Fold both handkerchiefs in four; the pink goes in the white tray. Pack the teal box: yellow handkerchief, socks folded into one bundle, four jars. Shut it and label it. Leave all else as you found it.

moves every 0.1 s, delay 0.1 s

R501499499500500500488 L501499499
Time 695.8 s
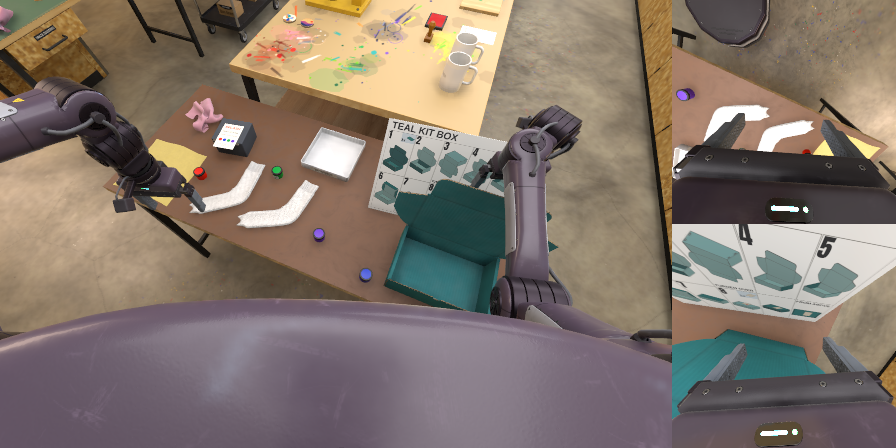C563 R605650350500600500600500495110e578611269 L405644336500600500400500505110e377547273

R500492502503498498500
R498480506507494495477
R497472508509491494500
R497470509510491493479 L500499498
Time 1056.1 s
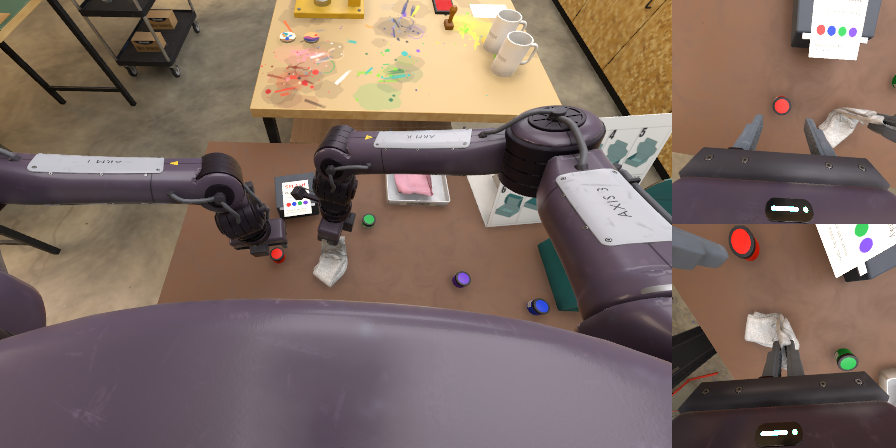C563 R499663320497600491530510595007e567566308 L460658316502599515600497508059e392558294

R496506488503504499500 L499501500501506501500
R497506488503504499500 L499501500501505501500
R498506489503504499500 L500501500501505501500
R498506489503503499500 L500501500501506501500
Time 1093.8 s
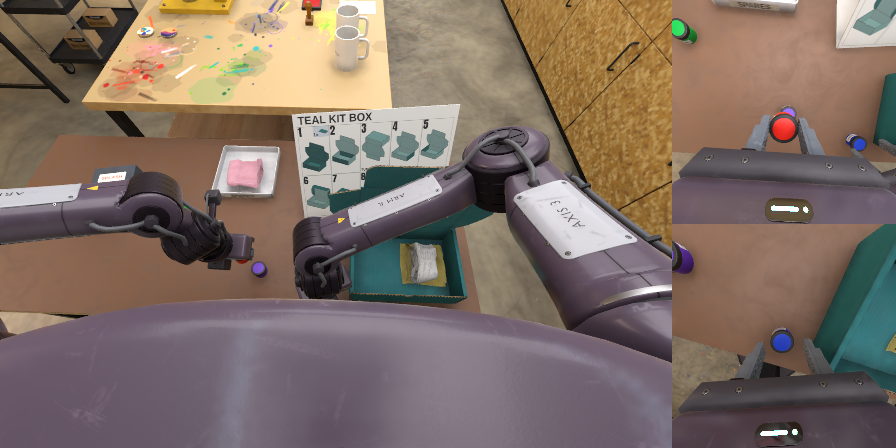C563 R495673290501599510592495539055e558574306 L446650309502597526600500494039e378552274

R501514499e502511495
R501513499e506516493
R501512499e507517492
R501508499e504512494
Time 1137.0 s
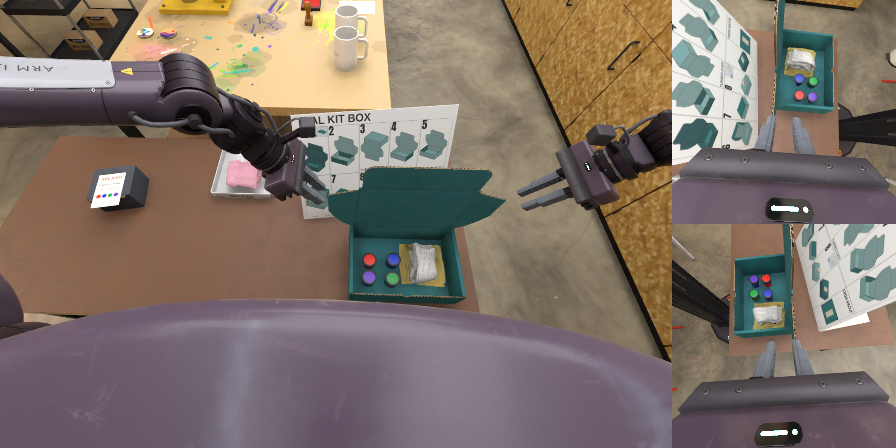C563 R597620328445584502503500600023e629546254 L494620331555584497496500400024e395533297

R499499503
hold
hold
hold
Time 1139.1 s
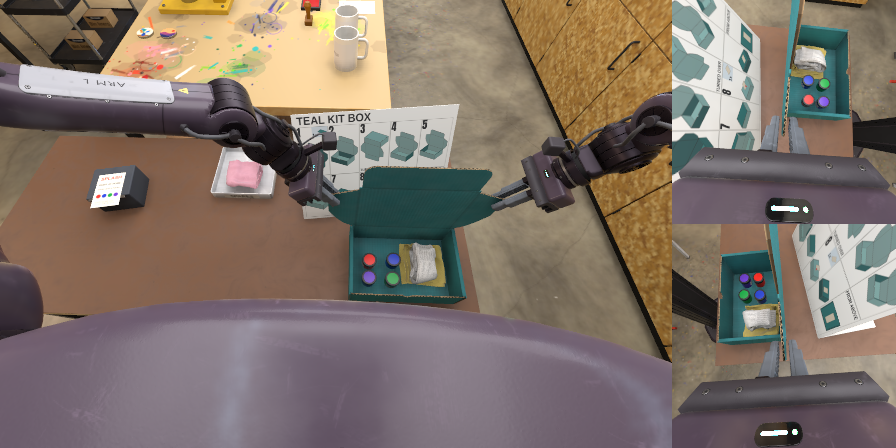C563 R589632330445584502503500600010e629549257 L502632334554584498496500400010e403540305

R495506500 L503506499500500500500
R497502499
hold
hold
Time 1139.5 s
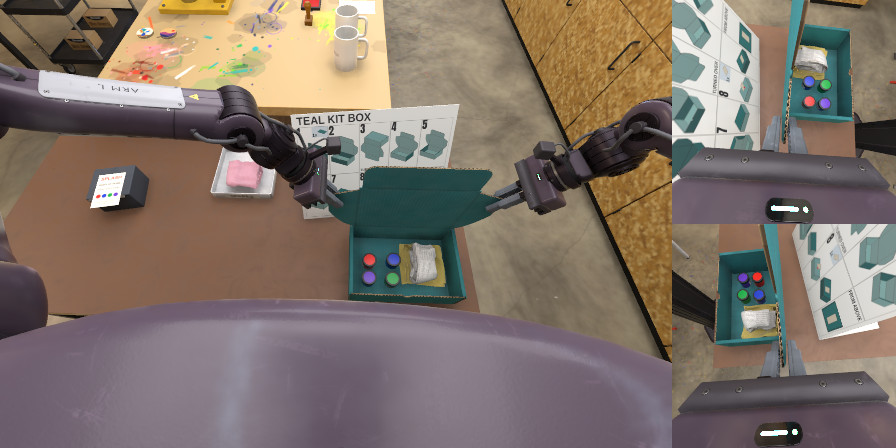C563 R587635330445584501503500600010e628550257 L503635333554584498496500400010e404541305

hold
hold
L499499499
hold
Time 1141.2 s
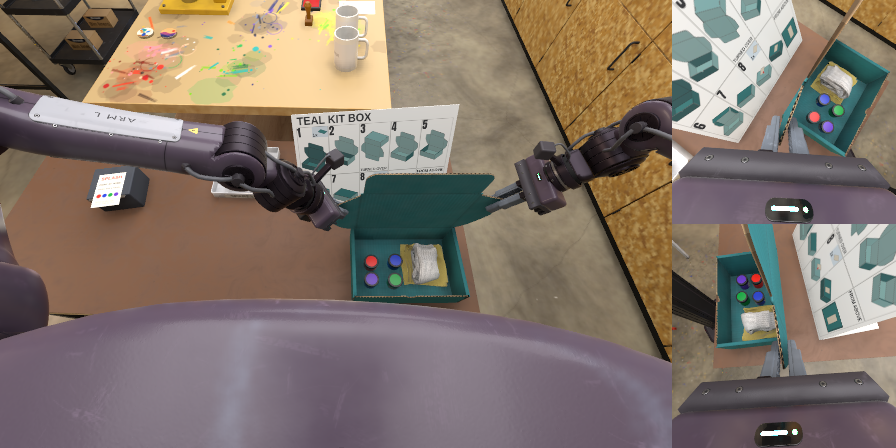C563 R588635330445584502503500600010e629550258 L505634328546584530555500417012e404545305

L503499495500484500500e517501512
L503500496500484501500
L503500496500484501500
L503500496501485500500
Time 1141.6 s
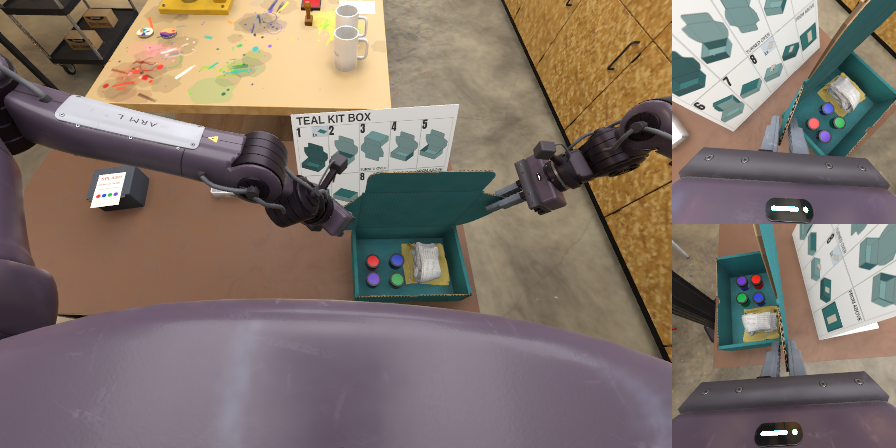C563 R588634330445584502503500600010e629550258 L506634326537584540573500432012e412546310

L502499497501490500500
hold
hold
hold
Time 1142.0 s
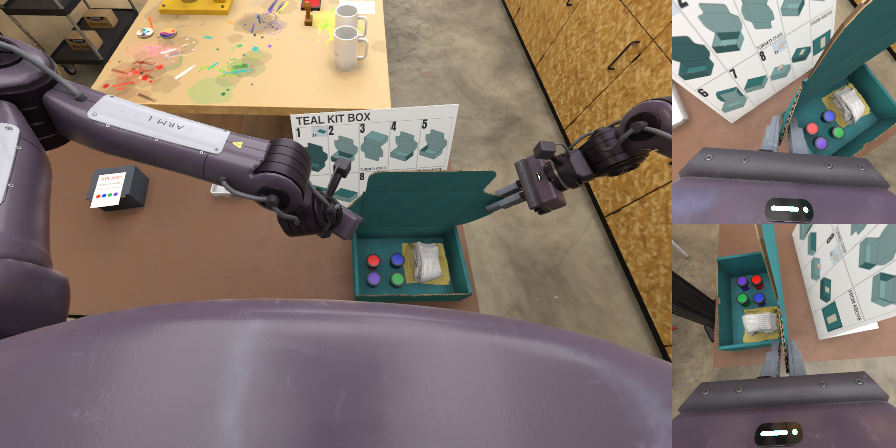C563 R587634330445584502503500600010e628550258 L507634325532584544581500441012e416547312

L498499498500500500494
L498499496500500500494
L498499496500499500494
L498500496
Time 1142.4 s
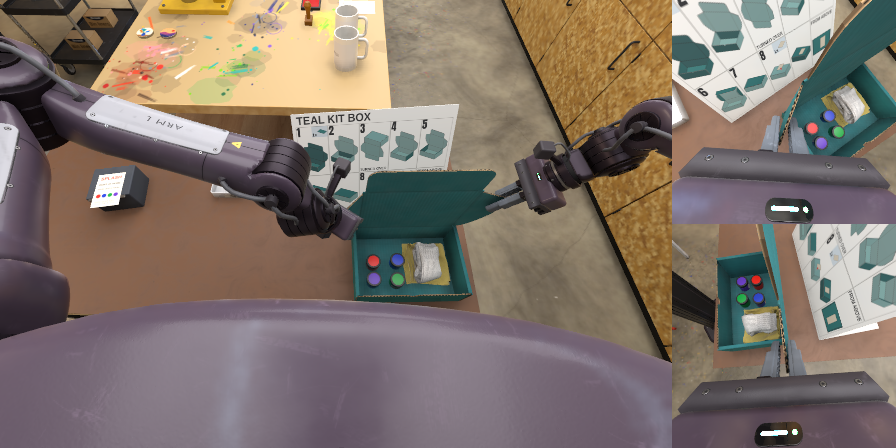C563 R587634330445584502503500600010e628550258 L507634324533584544580500441012e416547311

hold
hold
hold
hold
L498500500500500501490
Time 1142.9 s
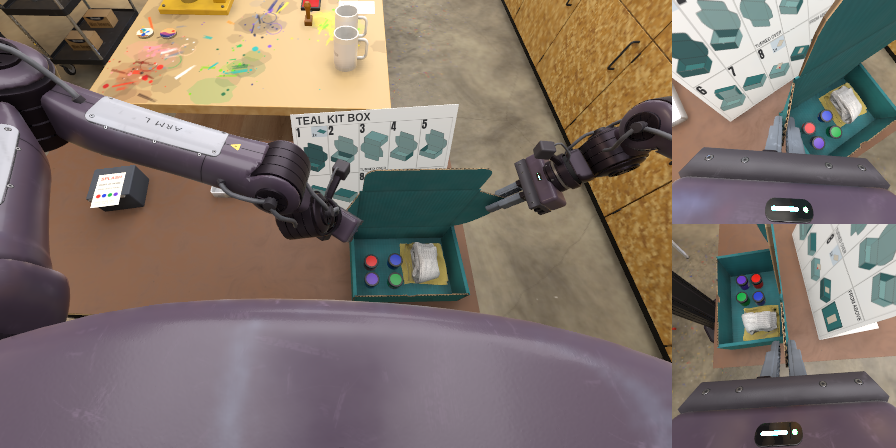C563 R587634330445584502503500600010e628550258 L507634324533584544581499441005e415547311

hold
L498500500
hold
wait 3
L500500497500491500500
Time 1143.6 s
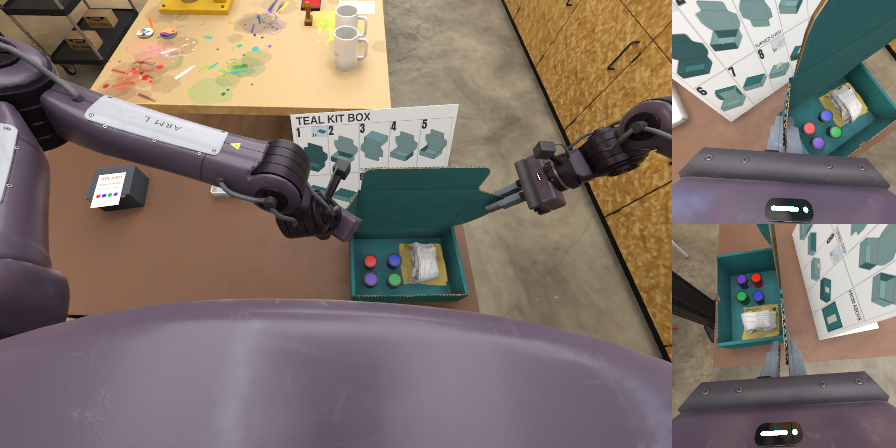C563 R587634330445584502503500600010e628550258 L507634324533584543580500440003e415547311

L502500496500484501500
L504501495500482501500
L504501495500482500500
L504501496500483500500e542498506
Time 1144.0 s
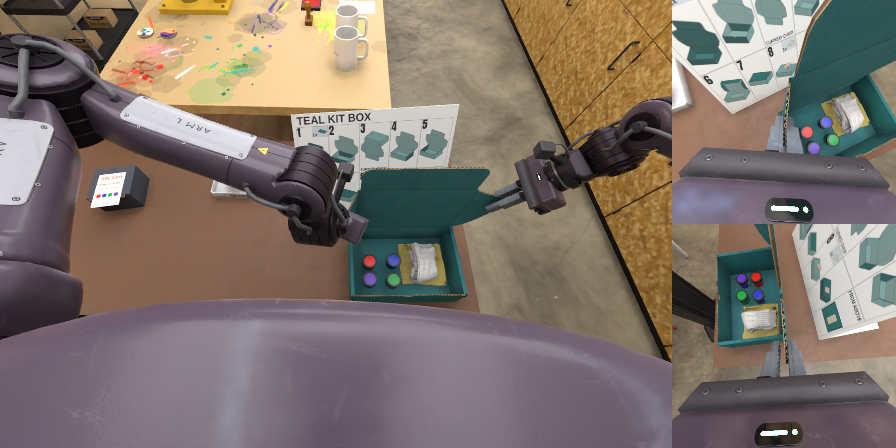C563 R587634330445584502503500600010e628550258 L508634323522584550591501459003e430550316

L505500496499483500500e545488506
L505500497499482500500e545487503
L505500497500482500500e543489499
L505500497500483500500e540488497
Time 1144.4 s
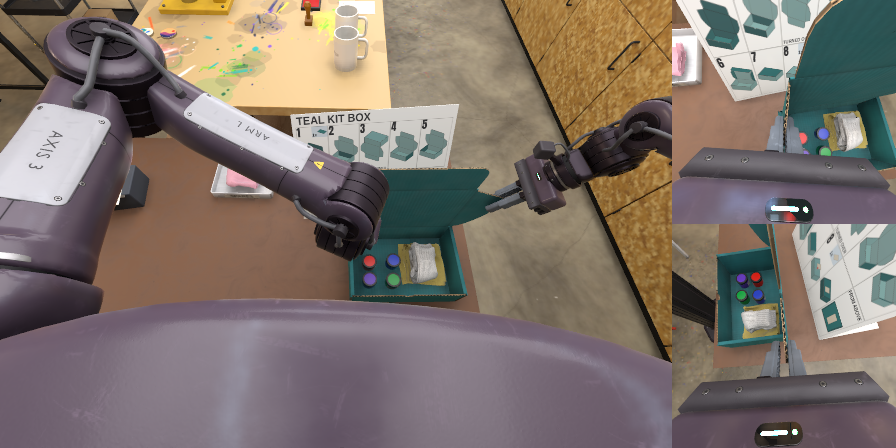C563 R587634330445584502503500600010e628550258 L511634322508584554599500484003e450545317

L505500498499483500500e539483494
L505500498499483500500e536482492
L505500498500483500500e534484490
L505500499500483500500e531487489
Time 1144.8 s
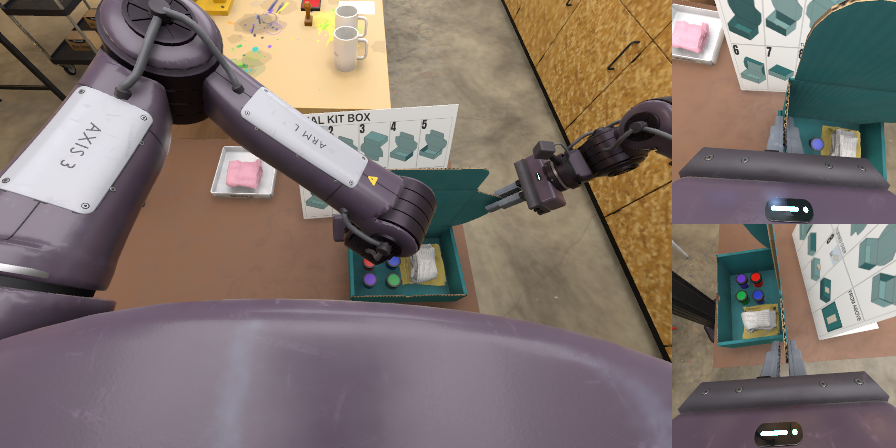C563 R587635330445584502503500600010e628550258 L513634321494584555599500510003e465538313

L505500500500483500500e527489489
L505500500500483500500e525493489
L505500500500484500500e521496490
L503500500499490500500e514498493
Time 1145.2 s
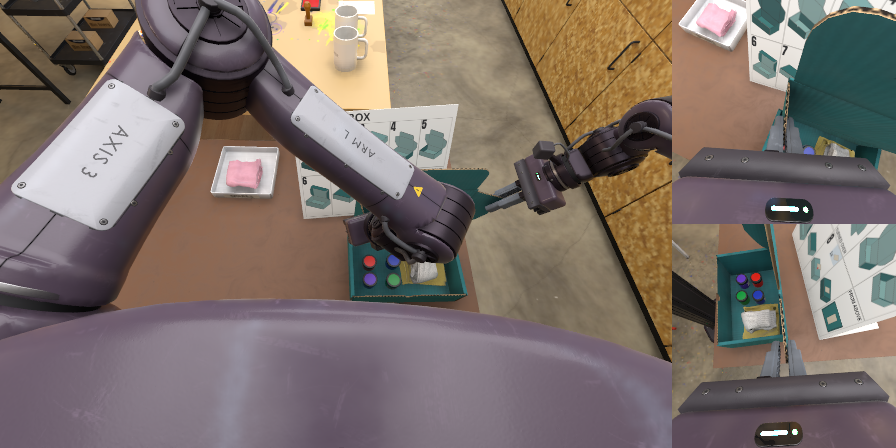C563 R587635330445584502503500600010e628550258 L516634322480583551593500536003e476534309

hold
hold
hold
L499500498500501500540
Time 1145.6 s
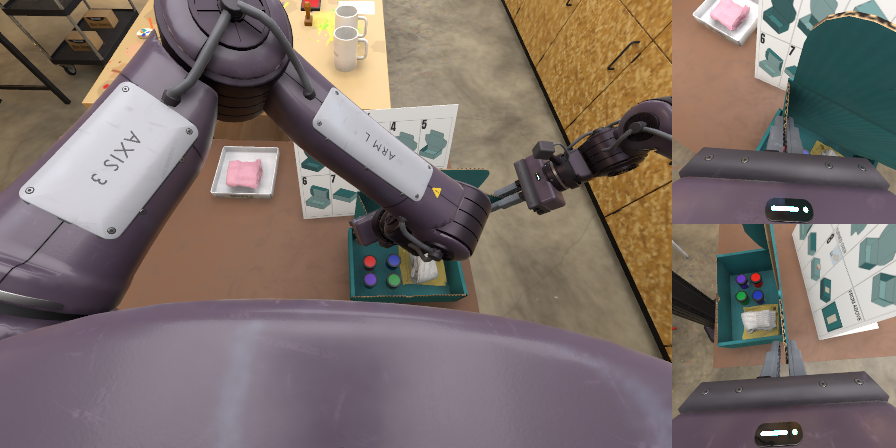C563 R587635330445584502503500600010e628550258 L516634322477584550591500542003e477533308

L499500499500500500540
L499500499500500500540
L499500499499500500540
L499500499499500500540
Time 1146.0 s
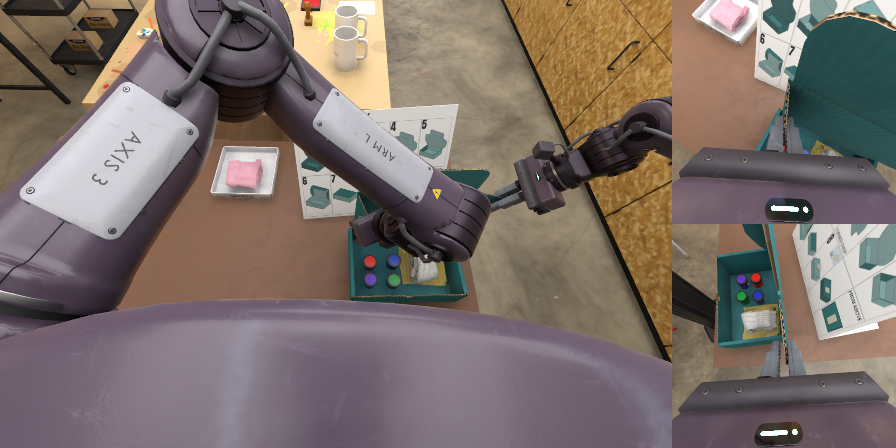C563 R587635330445584502503500600010e628550258 L516634322477584550591500541016e477534308

L499499499500500500540
hold
hold
hold
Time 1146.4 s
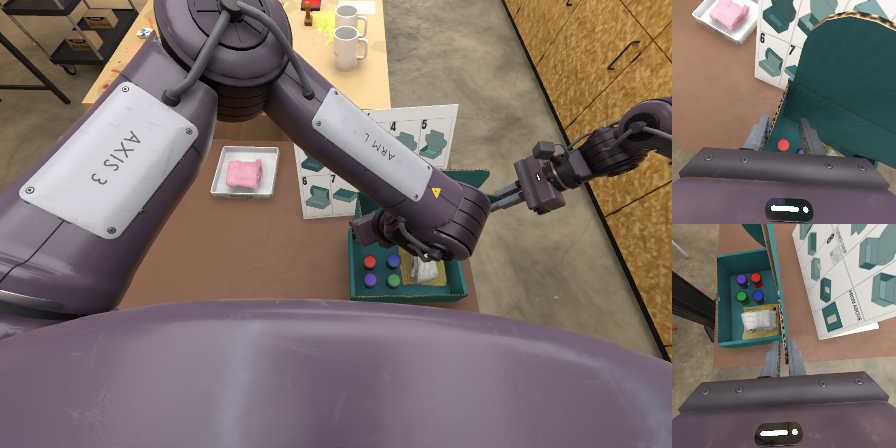C563 R587635330445584502503500600010e628550258 L516634322477584550591500541049e477534308

hold
hold
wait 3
L496500499500508500500e496491500
L493500498500516500500e490487502
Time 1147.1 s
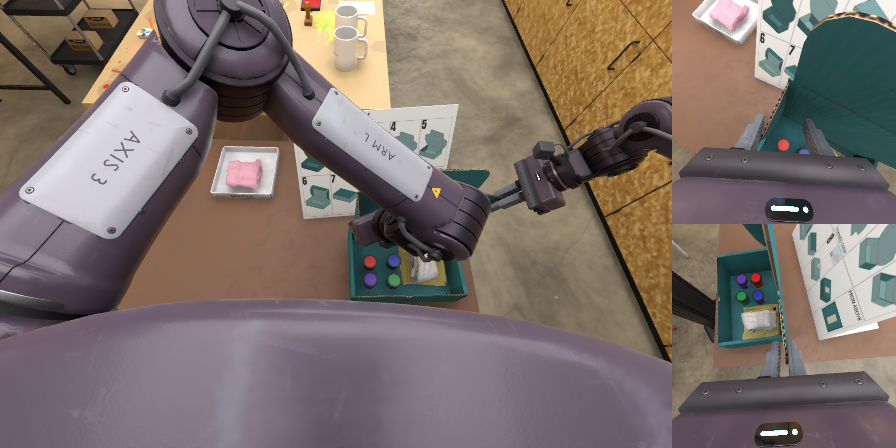C563 R587635330445584502503500600010e628550258 L516634322480584551593500537057e476532308

L491499497500518500500e485488504
L491499497500518500500
L492499498500518500500
L493499499500517500500
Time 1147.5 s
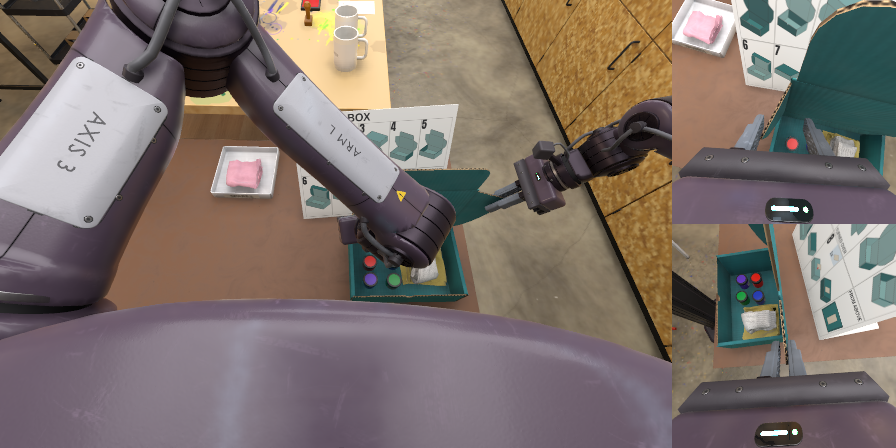C563 R587634330445584502503500600010e628550258 L513634321494584554600501510056e469527310

L495500499500510500500
hold
hold
L499499499500500500500
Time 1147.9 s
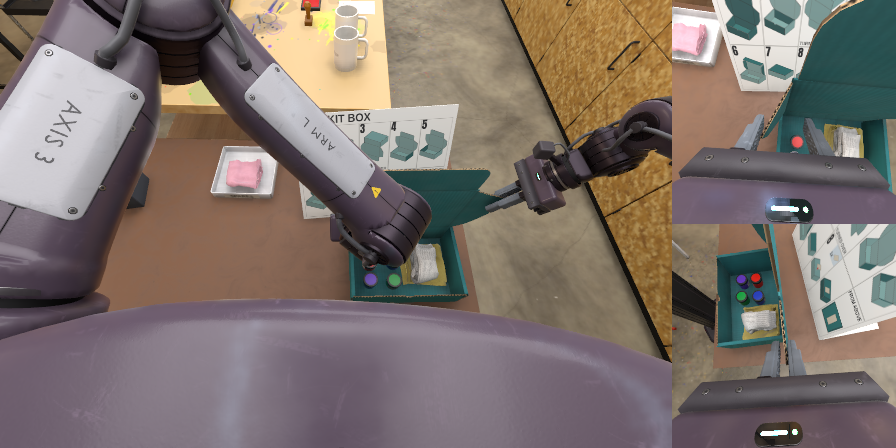C563 R587634330445584502503500600010e628550258 L512634321499584555600501501056e467526311

hold
hold
hold
L499499499500500499540
L499499499500500499540
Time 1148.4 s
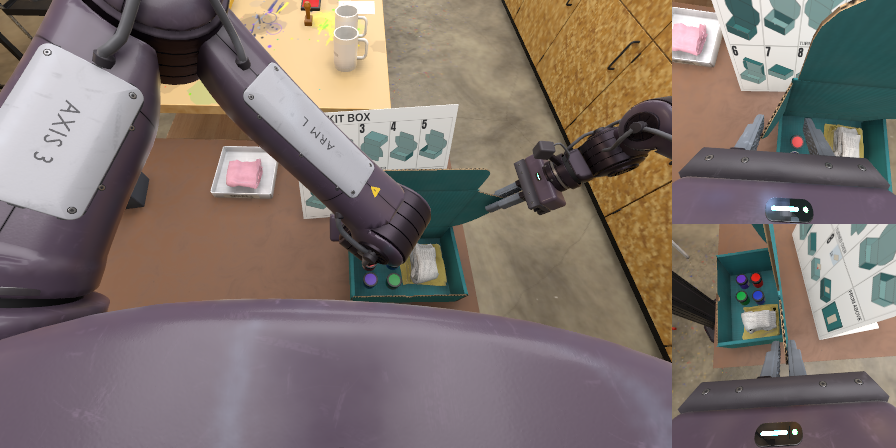C563 R587635330445584502503500600010e628550258 L512634321499584554600501501056e466526311

L499499499500500500540
L499500499500500500540
L499500499500500500534
hold
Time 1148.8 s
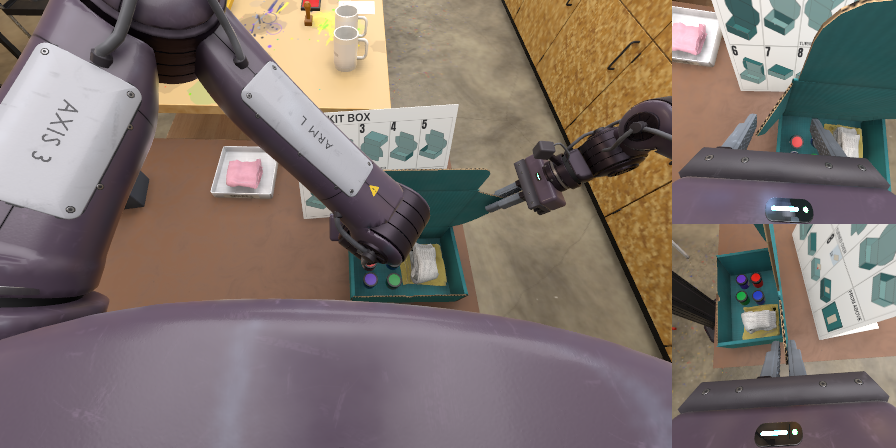C563 R587635330445584502503500600010e628550258 L512634321500584554600500501092e466526311

L499499498
hold
hold
hold
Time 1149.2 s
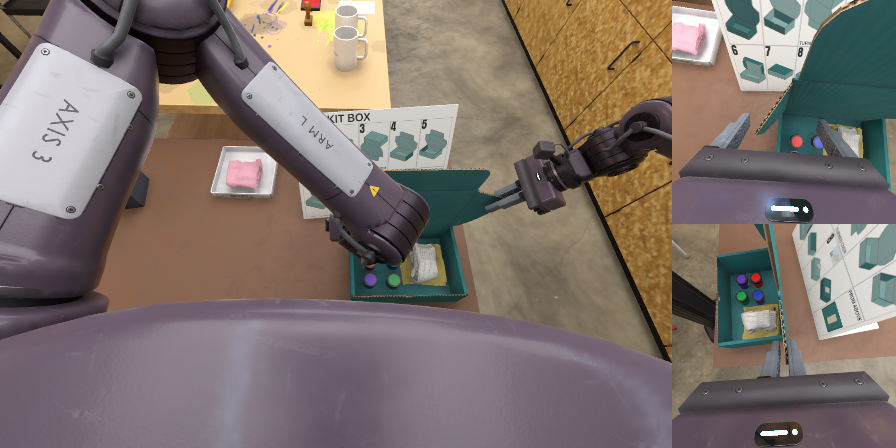C563 R587635330445584502503500600010e628550258 L512634321499584554600500501104e466526311

hold
hold
R499500500500499503500 L499488492
R500500501500497506500 L499477485500500500496e501485494
R500500501500496508500 L499473482e506474488
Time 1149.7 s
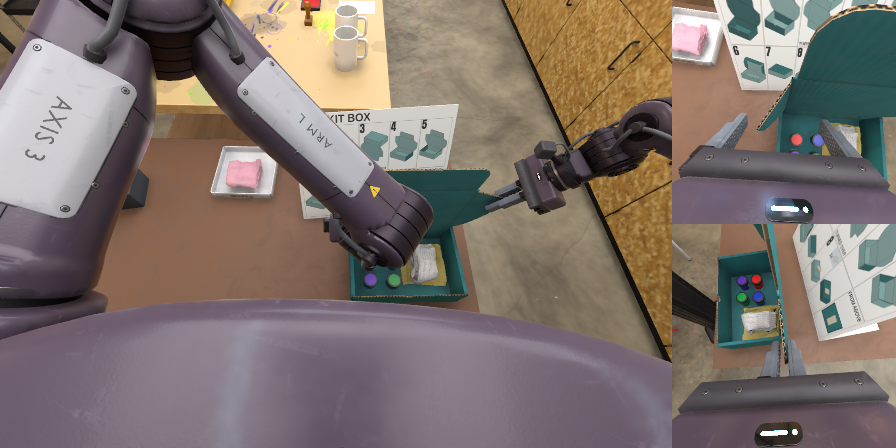C563 R587635331441581500501501600010e628550259 L512629318500584554600500501104e466522309

R500500500500497508503 L499474483500501500490e504473487
R500500500 L501475492499508501500
R499500499500499501500 L502476501498514501493
L501476506497517501500
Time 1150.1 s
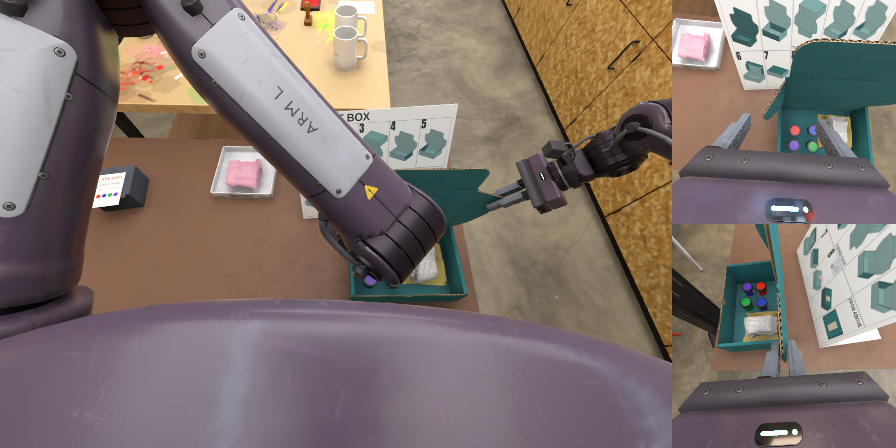C563 R587635332436576498498501600013e626551262 L512618315505585553599501489088e461511306

R497499499500500500494 L501477507497518501494
R499498499 L503477506497518500500
R500499499501500500487 L503476504497518501494
L503476505497518501500
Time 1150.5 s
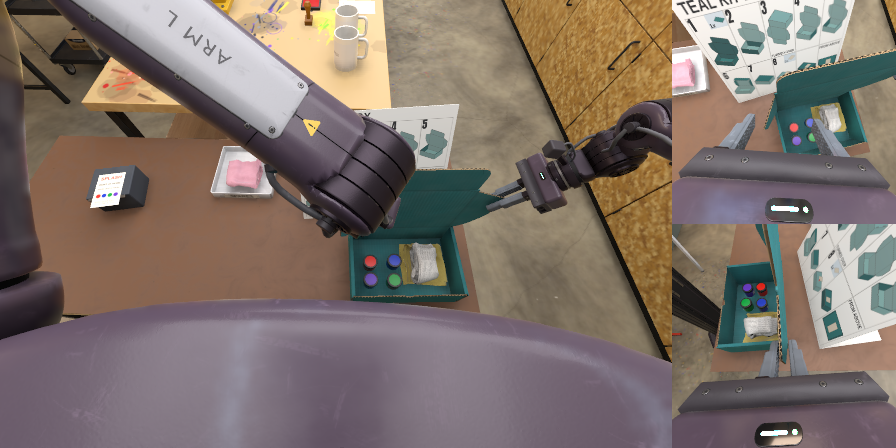C563 R588635332435576499498500600013e627551262 L514608317517587546593502463076e445506305

R499499498 L503476505497518501494
L502476506497518501500e469494492
L503478506497518501496e474495492
L508486508498517501500e486500498
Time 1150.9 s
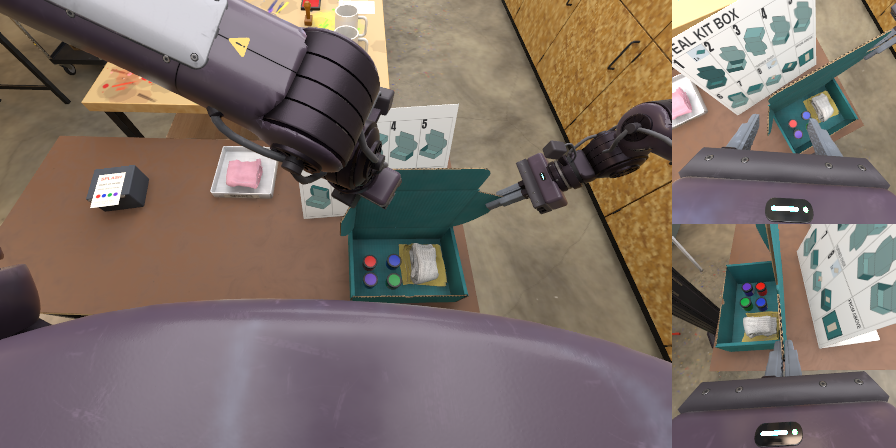C563 R588635331435576499498500600002e627551261 L516598320526590536579501439066e431503302

L512493510498515501496
L515497511499515501500
L515498511499515501496
L514498510499515502500
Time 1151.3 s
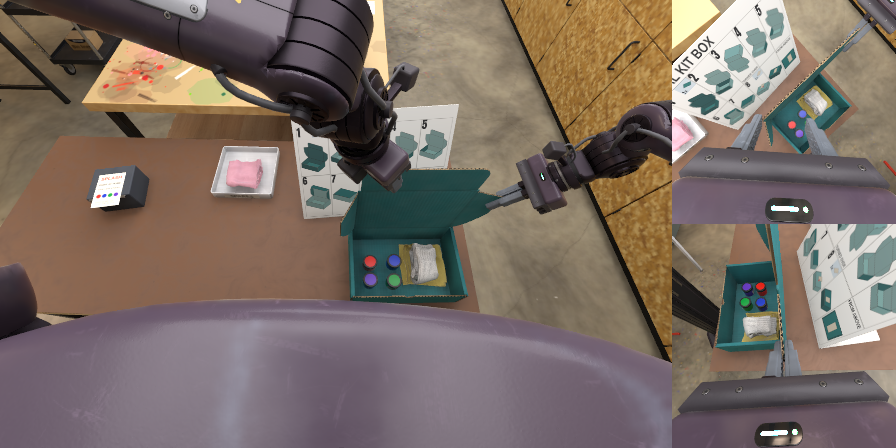C563 R588635331435576499498500600002e627551261 L522596326532591527563501422058e430505303

L514497510499515502496
L515496510499515501500
L514497510499515501496
L514497510499515501500
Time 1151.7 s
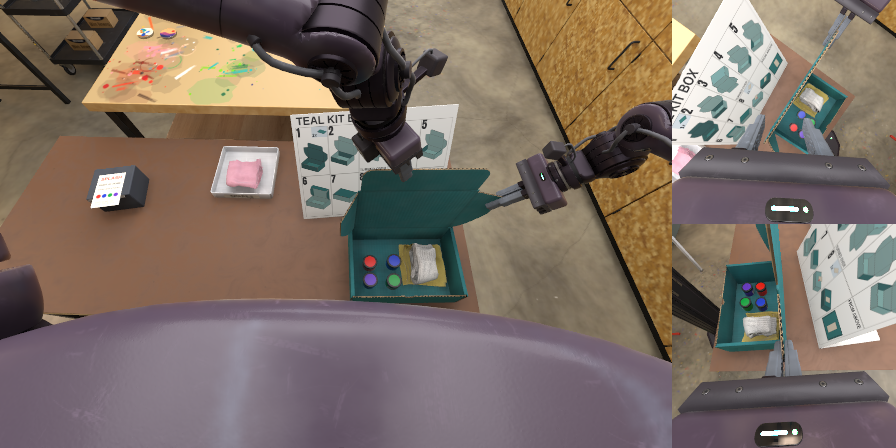C563 R588635331435576499498500600002e627551261 L529595330535592517543501410050e435506304

L514497510500515501496
L514497510500515501500
L515497511499515501500
L516500510499512501500
